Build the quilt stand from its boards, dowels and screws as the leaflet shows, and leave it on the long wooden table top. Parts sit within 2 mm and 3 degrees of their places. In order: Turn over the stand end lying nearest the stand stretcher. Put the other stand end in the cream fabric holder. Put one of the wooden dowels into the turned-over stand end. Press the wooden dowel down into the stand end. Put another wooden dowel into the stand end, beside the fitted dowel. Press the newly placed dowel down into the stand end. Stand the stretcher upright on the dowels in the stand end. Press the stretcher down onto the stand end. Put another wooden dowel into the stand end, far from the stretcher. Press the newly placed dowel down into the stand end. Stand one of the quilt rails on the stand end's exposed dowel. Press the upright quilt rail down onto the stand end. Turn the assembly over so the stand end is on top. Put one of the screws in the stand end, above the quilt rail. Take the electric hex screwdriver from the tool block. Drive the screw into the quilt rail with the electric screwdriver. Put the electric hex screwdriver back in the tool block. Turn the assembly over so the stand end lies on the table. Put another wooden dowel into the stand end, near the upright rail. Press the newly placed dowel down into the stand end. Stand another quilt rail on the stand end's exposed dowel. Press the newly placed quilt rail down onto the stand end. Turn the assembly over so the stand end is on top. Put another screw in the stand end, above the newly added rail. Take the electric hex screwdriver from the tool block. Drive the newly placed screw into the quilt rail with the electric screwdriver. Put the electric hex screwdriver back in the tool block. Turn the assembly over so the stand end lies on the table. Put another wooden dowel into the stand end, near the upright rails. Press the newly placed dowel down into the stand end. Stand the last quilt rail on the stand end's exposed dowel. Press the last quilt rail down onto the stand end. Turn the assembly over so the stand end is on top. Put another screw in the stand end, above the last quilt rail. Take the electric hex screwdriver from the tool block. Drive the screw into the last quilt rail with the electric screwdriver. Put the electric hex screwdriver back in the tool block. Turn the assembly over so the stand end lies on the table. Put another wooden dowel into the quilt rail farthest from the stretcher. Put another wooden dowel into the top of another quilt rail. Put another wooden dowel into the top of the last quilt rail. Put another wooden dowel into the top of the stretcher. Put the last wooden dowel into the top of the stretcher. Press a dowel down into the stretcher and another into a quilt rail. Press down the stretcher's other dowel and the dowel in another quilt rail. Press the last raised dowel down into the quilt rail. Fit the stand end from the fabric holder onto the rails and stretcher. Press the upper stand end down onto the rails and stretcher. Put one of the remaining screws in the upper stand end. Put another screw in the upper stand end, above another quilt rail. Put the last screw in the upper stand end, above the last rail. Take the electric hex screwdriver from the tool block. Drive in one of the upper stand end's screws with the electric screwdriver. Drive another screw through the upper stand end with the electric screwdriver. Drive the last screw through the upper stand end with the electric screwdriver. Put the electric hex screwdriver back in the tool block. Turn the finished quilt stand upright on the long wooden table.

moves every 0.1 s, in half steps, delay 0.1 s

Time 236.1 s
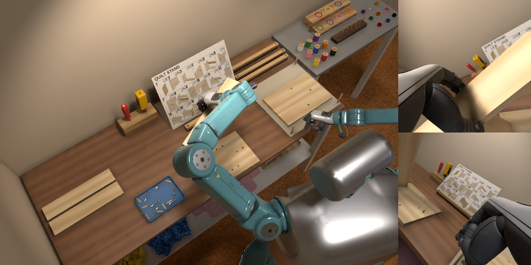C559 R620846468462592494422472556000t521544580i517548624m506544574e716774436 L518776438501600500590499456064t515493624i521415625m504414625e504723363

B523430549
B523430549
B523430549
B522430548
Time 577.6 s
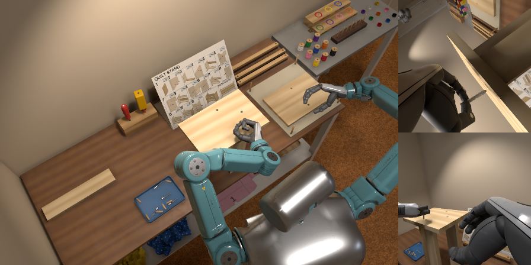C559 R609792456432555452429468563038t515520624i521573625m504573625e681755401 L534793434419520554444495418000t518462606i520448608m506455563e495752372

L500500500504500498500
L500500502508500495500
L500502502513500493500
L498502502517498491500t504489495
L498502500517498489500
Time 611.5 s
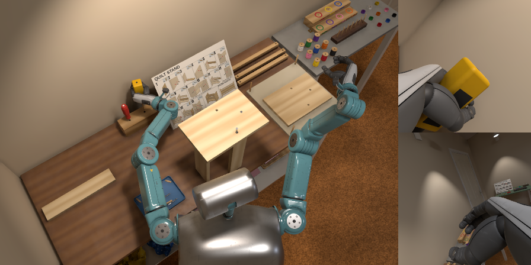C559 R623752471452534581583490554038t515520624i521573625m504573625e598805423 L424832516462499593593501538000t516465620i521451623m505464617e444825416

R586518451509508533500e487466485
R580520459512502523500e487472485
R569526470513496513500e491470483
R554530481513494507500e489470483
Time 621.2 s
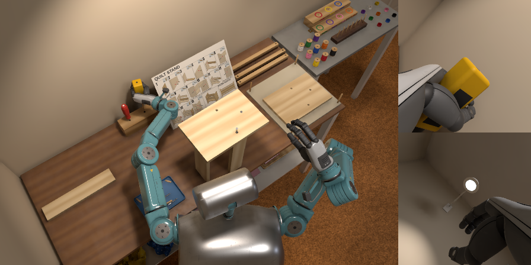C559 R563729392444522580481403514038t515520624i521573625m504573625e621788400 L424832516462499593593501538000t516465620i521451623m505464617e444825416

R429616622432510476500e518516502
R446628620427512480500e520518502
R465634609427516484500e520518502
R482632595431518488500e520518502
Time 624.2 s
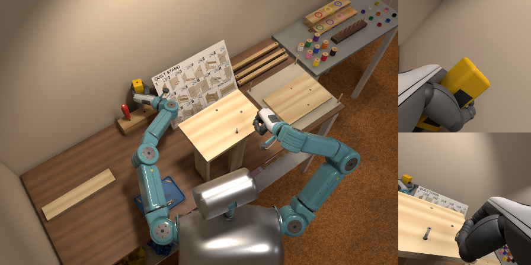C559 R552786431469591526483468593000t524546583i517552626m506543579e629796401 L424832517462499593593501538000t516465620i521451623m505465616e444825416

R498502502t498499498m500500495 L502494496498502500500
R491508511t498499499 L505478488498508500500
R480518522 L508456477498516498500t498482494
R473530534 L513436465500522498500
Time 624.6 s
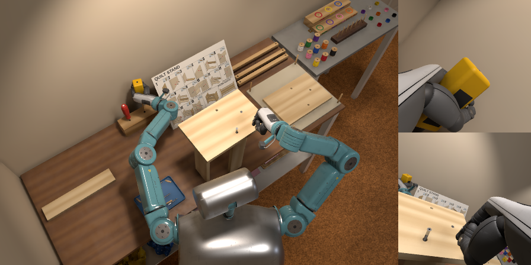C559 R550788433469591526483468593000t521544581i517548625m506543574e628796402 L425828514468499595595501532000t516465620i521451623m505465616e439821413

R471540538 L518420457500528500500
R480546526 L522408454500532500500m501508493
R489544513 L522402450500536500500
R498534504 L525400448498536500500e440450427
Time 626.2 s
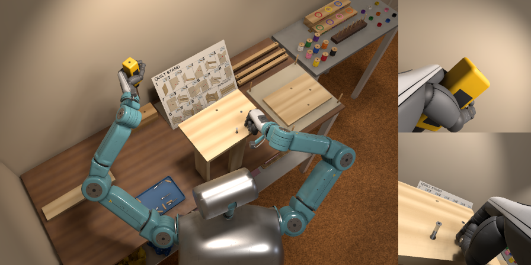C559 R546800439469591526483468593000t521544581i517548625m506543574e629802407 L449746472564497577577501436000t516465620i521451623m505465616e409800376

L554440456500536502500
L574472460500536500500
L592494460500536500500
L602508461500536500500
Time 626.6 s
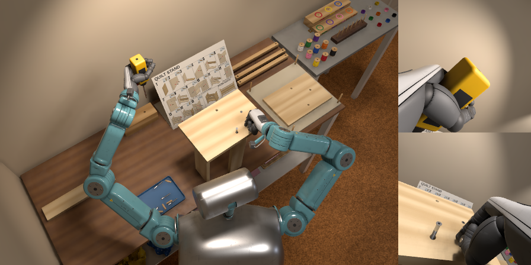C559 R546800439469591526483468593000t521544581i517548625m506543574e629802407 L463741464580497560560501420000t516465620i521451623m505465616e411799378

L604510463500536500500
L602508463500536500500t498481494i497526485m501507494
L602508461500536502500e513496515
L602508461500536502500
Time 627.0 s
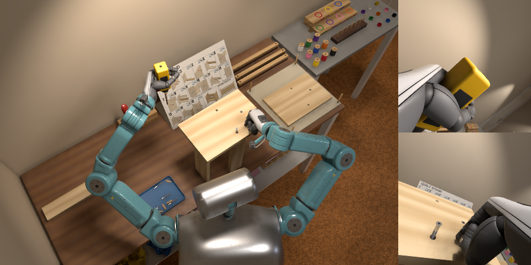C559 R546800439469591526483468593000t521544581i517548625m506543574e628802407 L485743455593496537537501407000t516465620i521451623m505465616e413799381

L604508461500538502500
L604508463500538500500
L604508463500536500500
L604508461502536500500
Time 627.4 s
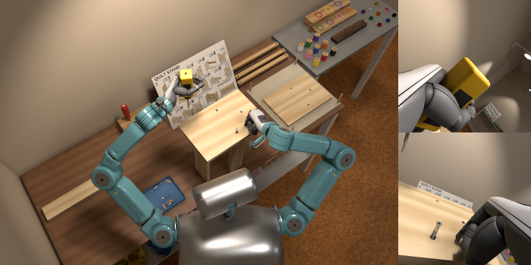C559 R546800439469591526483468593000t521544581i517548625m506543574e629802407 L507745446599496512512501401000t516465620i521451623m505465616e419799388

L604506461502536500500
L604508463500536502500e551494540
L606508463500536502500e557496541
L606506459502536500500
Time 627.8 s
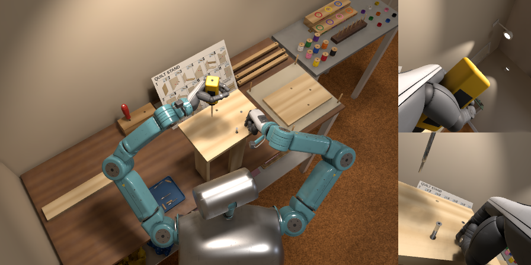C559 R546800439469591526483468593000t521544581i517548625m506543574e629802407 L532746435598496482482502402000t516465620i521451623m505465616e429798397

L597510464500534500500
L577516472500526500500
L552522480500518500500
L525522488
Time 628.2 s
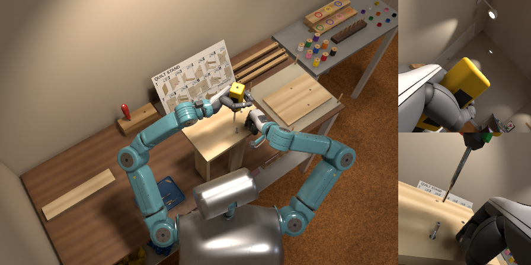C559 R546800439469591526483468593000t521544581i517548625m506543574e629802407 L546749429594496466466502406000t516465620i521451623m505465616e440800404

L508520495502504502500
L500512500
hold
hold
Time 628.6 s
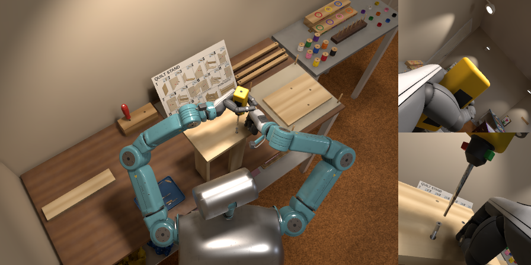C559 R546800439469591526483468593000t521544581i517548625m506543574e629802407 L547752429593496465465503406000t516465620i521451623m505465616e440802405

R500506498
R498512496
R498514498
R498512498
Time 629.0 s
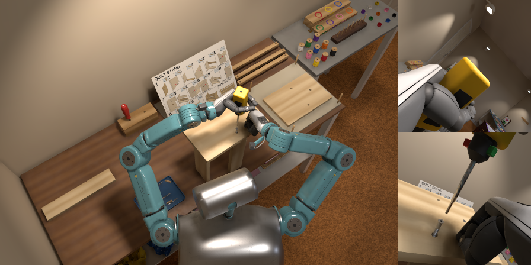C559 R546801439468591526483467593000t521544581i517548625m506543574e629802407 L547752429593496465465503406000t516465620i521451623m505465616e440802405

R500518500
R498524500498500498500 Li497526484m500506495
R500528502
Ri500498499
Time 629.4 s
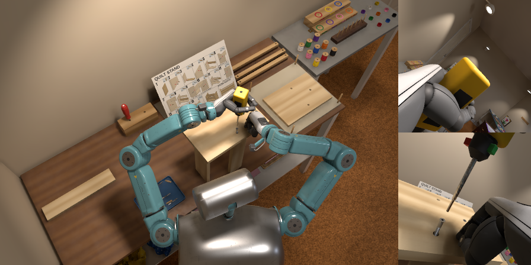C559 R546802438468591528483466592000t521544581i517550625m506543574e630803406 L547752428593496465465503406000t516465620i521452622m505465616e440802405

R499530506i501496499
Lm501507494
R497530506i501496499
Ri500495498
Ri500494498
L502500504
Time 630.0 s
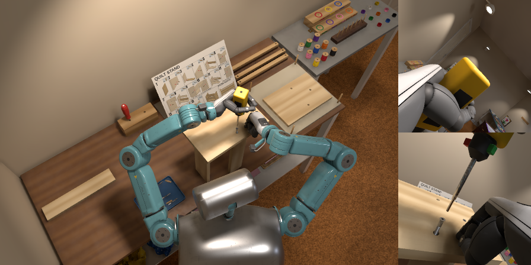C559 R546802438468590528483465592000t521544581i517551625m506543574e630803406 L547752428593496465465503406000t516465620i521452622m505465616e440802405

L502502504500500502500
Ri501493498 L501504506
L501506506498500502500
L501508506
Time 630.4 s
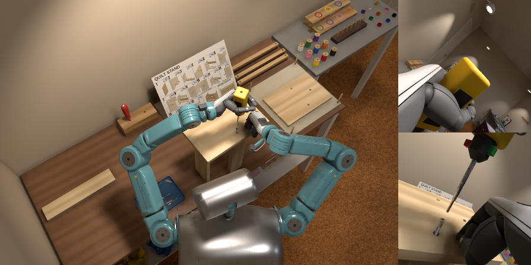C559 R546802438468590528483465592000t521544581i517550625m506543574e630803407 L547753429593497465465502406000t516465620i521452622m505465616e440802405

Ri501493497 L502508504498500502500
Ri501492497 L502508504
L502508504
L500506504500500502500
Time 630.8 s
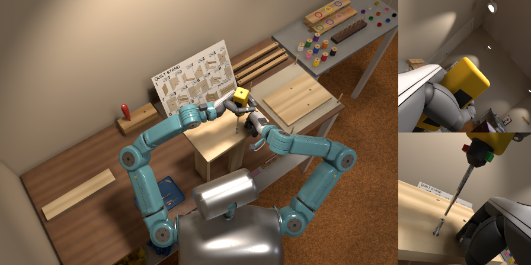C559 R546802438468590528483465592000t521544581i517550625m506543574e630803407 L547754429593497465465501406000t516465620i521452622m505465616e439803406

L500504504
Ri501491497
hold
hold
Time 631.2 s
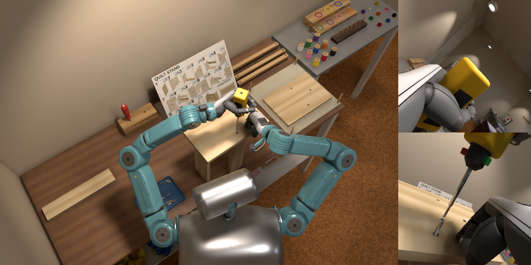C559 R546802438468590528483465592000t521544581i517549625m506543574e630803407 L547755429594497465465501406000t516465620i521452622m505465616e439803406

hold
Ri501492497
hold
hold
L502500504
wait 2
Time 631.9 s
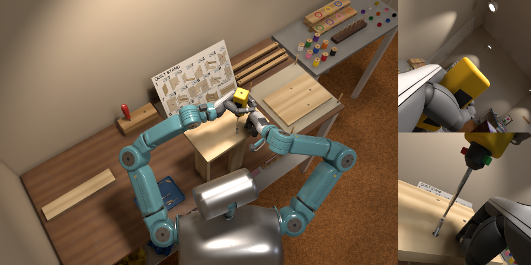C559 R546802438468590528483465592000t521544581i517547624m506543574e630803407 L547755430594497465465501406000t516465620i521452622m505465616e439803406

hold
L500500500
hold
L500500498
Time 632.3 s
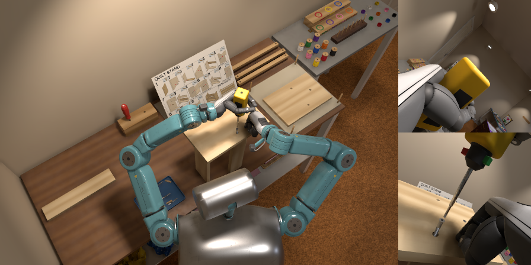C559 R546802438468590528483465592000t521544581i517547624m506543574e630803407 L547755430593497465465501406000t516465620i521452622m505465616e439803406

Ri501494497
L502500498
hold
hold
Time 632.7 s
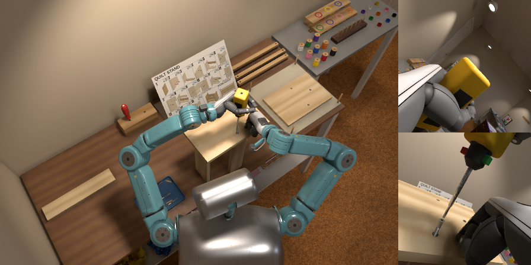C559 R546802438468590528483465592000t521544581i517546624m506543574e630803407 L547755429594497465465501406000t516465620i521452622m505465616e439802405

Lt497481494i497524486
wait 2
R498532502e504504498
hold
R498534502 L500500502
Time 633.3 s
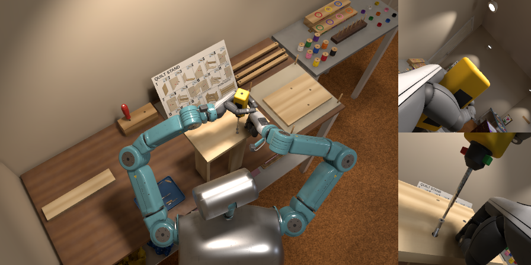C559 R546802438468590528483465592000t521544581i517546624m506543574e630803406 L547755429594497465465501406000t516465620i521452622m505465616e439803406

hold
Ri501496498
hold
Ri501497498
Ri500498498
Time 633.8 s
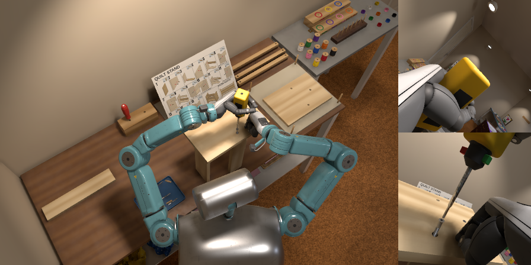C559 R546802438468590528484465592000t521544581i518547624m506543574e630803406 L547755429594497465465501406000t516465620i521452622m505465616e439803406

hold
Ri500499499
R497534506i500499499
Ri500500499
hold
Ri499501500
hold
Ri499502500
Ri499503500
Ri499503500
Ri499504500
Ri499504501 L502502502
Ri499504501 L502504502
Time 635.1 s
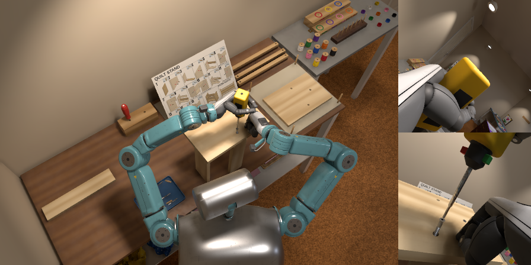C559 R546802438468590528483465592000t521544581i517548625m506543574e630803406 L547755429594497465465501406000t516465620i521452622m505465616e439803405

Ri499505501 L500506502
L500508504
L502508504
Ri499505501 L501506506
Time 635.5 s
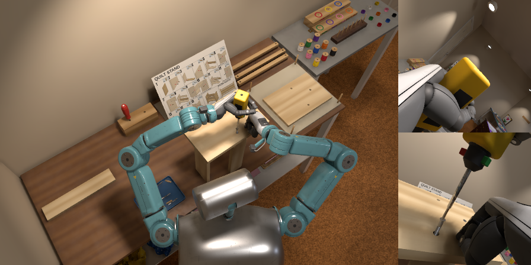C559 R546802438468590528483465592000t521544581i517549625m506543574e630803406 L547756428593497465465501406000t516465620i521452622m505465616e438803405

L501508506
L501510506498500500500
L501514506498500498500
Ri499505501 L501516508498500498500
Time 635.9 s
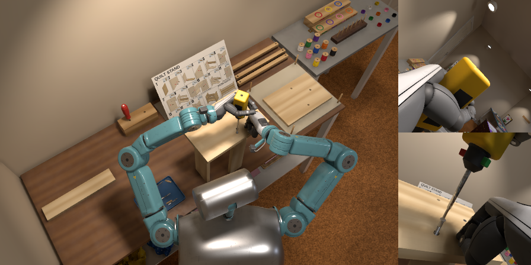C559 R546802438468590528483465592000t521544581i517550625m506543574e630803406 L547756428594497465465501406000t516465620i521452622m505465616e438803405

hold
hold
hold
hold
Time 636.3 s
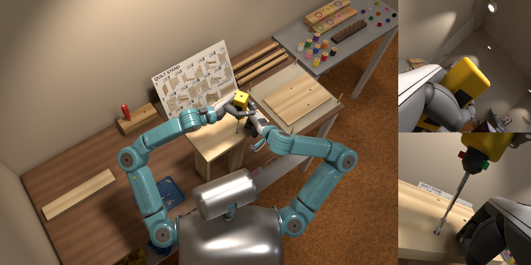C559 R546802438468590528483465592000t521544581i517550625m506543574e630803406 L547757428594497465465502406000t516465620i521452622m505465616e438803405

hold
Ri499505501 L501510508
L501510508
L501510510496500500500
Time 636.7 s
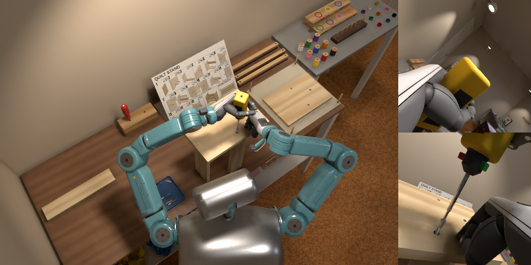C559 R546802438468590528483465592000t521544581i517550625m506543574e630803406 L547757428594496465465502406000t516465620i521452622m505465616e437803405

Ri498506501 L503512510
L503512508496502500500
hold
hold
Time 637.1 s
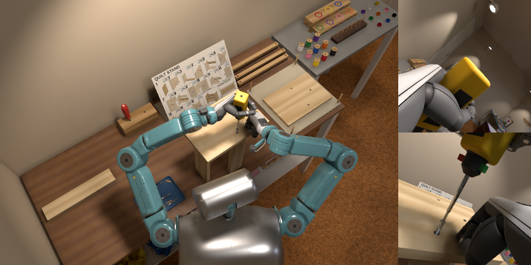C559 R546802438468590528483465592000t521544581i517551625m506543574e630803406 L547758428594496466466501406000t516465620i521452622m505465616e437803405

hold
L501508506
hold
hold
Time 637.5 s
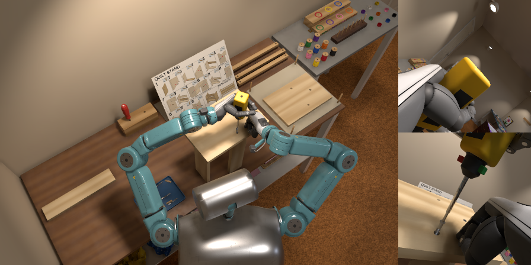C559 R546802438468590528483465592000t521544581i517551625m506543574e630803406 L547758429594496466466501406000t516465620i521452622m505465616e437803405

hold
L502508504
L504512504496502496500
L504518504497504494500
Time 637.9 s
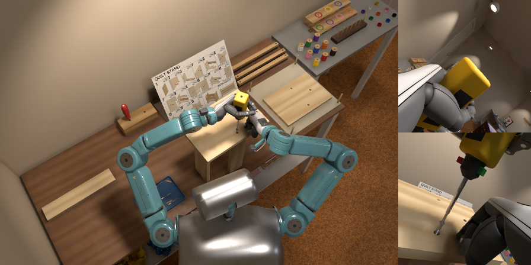C559 R546802438468590528483465592000t521544581i517551625m506543574e630803406 L547759429594496466466501406000t516465620i521452622m505465616e437803405

L506524504497504494500
L507528509
L507530509t503474488i498522488m500499502
L507532513
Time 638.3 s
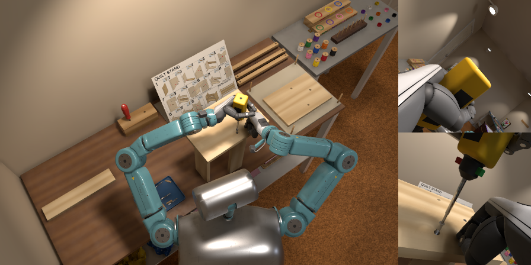C559 R546802437468590528483465592000t521544581i517551625m506543574e630803406 L547759427594494466466502406000t516464620i521451622m505464616e436804405

hold
L509530515t503477490i498523488m500502500
L507530515
Ri499504500 L507530515
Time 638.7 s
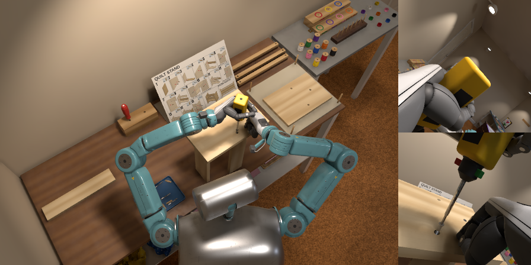C559 R546802437468590528483465592000t521544581i517551625m506543574e630803406 L547760427594495466466502406000t517463619i521450623m505463619e436804405

hold
L507530515
hold
Ri499504500 L507530515
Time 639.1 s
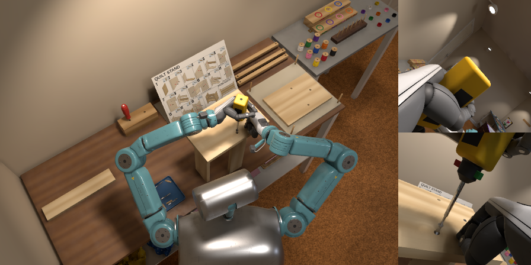C559 R546802438468590528483465592000t521544581i517551625m506543574e630803406 L547761427594495467467503406000t517463619i521450623m505463619e435804404

Ri499504500 L507530513
Ri499504500
Ri499504500 L507530515
Ri499504500 L507530515
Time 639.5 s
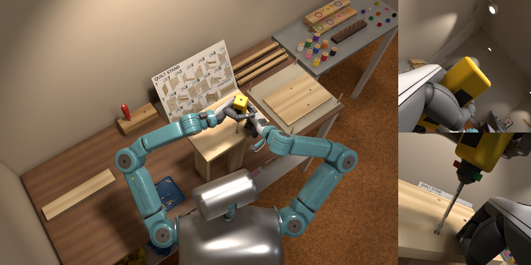C559 R546802438468590528483465592000t521544581i517551625m506543574e630803406 L547761427594495467467503406000t517463619i521450623m505463619e435804404

Ri499504500 L507530513
L507530513
Ri499504500 L507532513
Ri499504500
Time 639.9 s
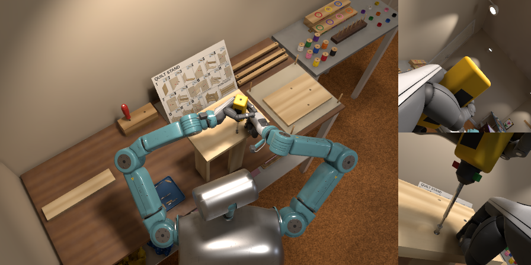C559 R546802438468590528483465592000t521544581i517551625m506543574e630803406 L547761428595495468468503405000t518463619i521450623m505462619e434803404

Ri499504500
Ri499504500
Ri499504500
Ri499504500
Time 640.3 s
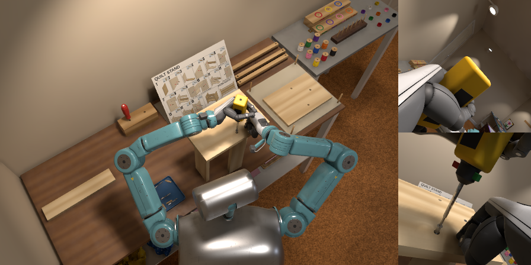C559 R546802438468590528483465592000t521544581i517551625m506543574e630803406 L547761428594495467468503405000t518463619i521450623m505462619e435804404

Ri499504500
Ri499504500
Ri499504500
Ri499504500
Ri499504500 L507532513
Ri499504500
Ri499504500
Ri499504500
Ri499504500
hold
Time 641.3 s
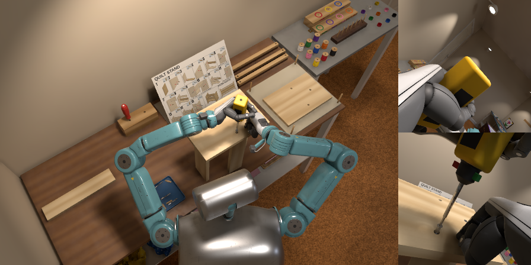C559 R546802438468590528483465592000t521544581i517551625m506543574e630803406 L547761427594496467467503406000t518463619i521450623m505462619e435804404

hold
L507530515
hold
hold
hold
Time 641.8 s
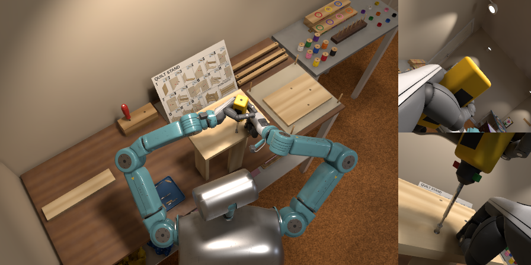C559 R546802438468590528483465592000t521544581i517551625m506543574e630803406 L547761427594496466466503406000t518463619i521450623m505462619e435804405

L505532514
hold
hold
L505530516
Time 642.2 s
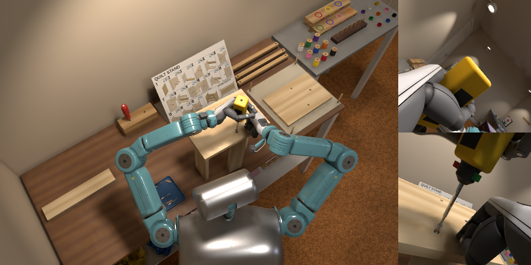C559 R546802438468590528483465592000t521544581i517550625m506543574e630803406 L548761427594496465465503406000t518462619i521450623m505462619e435805405

hold
L504528518
hold
hold
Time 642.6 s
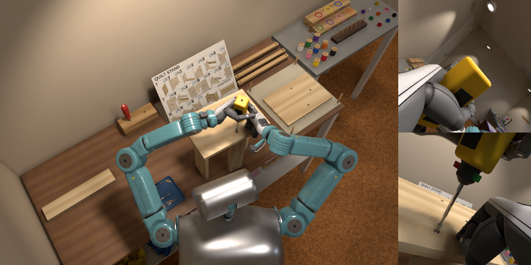C559 R546802438468590528483465592000t521544581i517550625m506543574e630803406 L548761427593496464465503407000t518462619i521450623m505463619e436805405

hold
hold
Ri499505501 L504528520
R497532512 L504528522488498495500
L504528524
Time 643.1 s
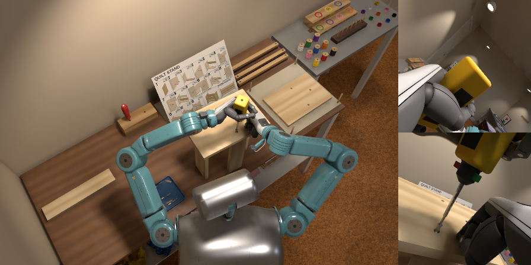C559 R546802438468590528483465592000t521544581i517551625m506543574e630803406 L548761427593496464464502407000t518462619i521450623m505463619e436805406

L504528524488498495500
hold
L504530522
hold
hold
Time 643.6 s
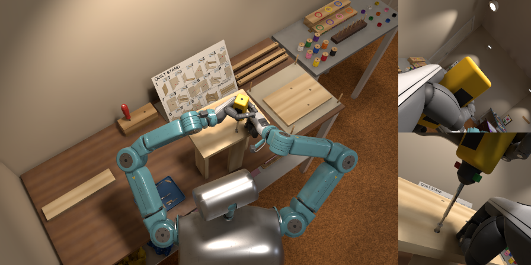C559 R546802438468590528483465592000t521544581i517551625m506543574e630803406 L548761428594496465465501406000t518462619i521450623m505463619e436805406

Ri499504500 L504532520
hold
hold
Ri499504500
Ri499504500 L504530520
Ri499504500
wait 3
L502532520
Ri499503500
hold
Ri499503500 L504530520
Ri499503500
Ri499503500
Ri499503500
Ri499503500
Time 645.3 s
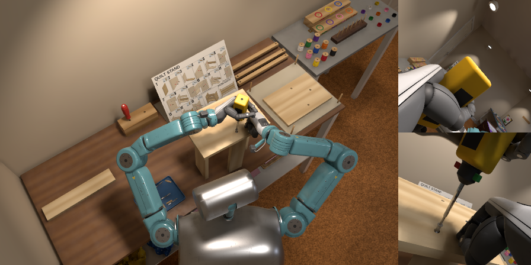C559 R546802438468590528483465592000t521544581i517551625m506543574e630803406 L548761428594496465465501406000t518462619i521450623m505463619e436805406

Ri499503500 L504532520
Ri499503500
Ri499503500
Ri499503500
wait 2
L504530522491492493500
Ri499502500 L506530525491484493500
L506530527491480493500
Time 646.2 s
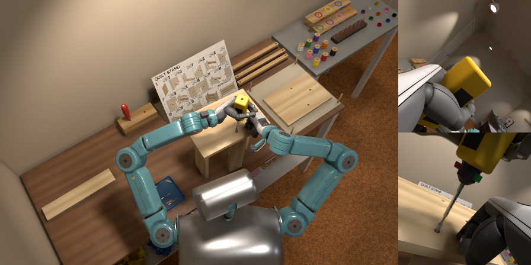C559 R546802438468590528483465592000t521544581i517551625m506543574e630803406 L548761428595496470470502405000t518462619i521450623m505463619e435802403

L504530526491482493500e485466469
L504530524491488493500e492480481
Le494498496
hold
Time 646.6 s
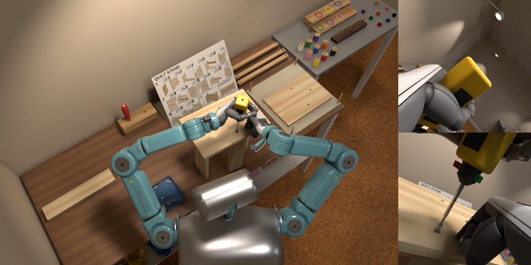C559 R546802438468590528483465592000t521544581i517551625m506543574e631803406 L549761429597495477477501403000t518462619i521450623m505463619e434795398

hold
hold
hold
L504530528492488495500
L503530530492480495500
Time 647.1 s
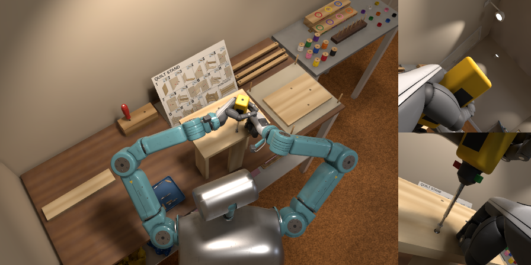C559 R546802438468590528483465592000t521544581i517551625m506543574e631803406 L549761429598495479479501402000t518462619i521451623m505463619e434794397

L505530531492476495500
L503528530491476493500
L504528526491480493500
hold
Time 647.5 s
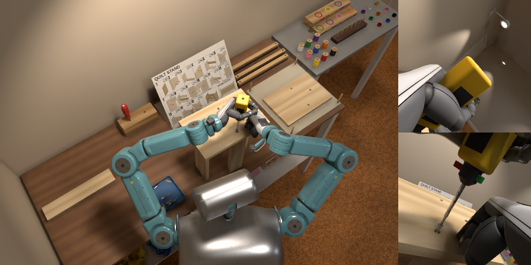C559 R546802438468590528483465592000t521544581i516552626m506543574e630803406 L550762431599495489490502401000t518462619i521451623m505464619e435793396

Ri500500499
hold
Ri500500499
R497532510i500500499
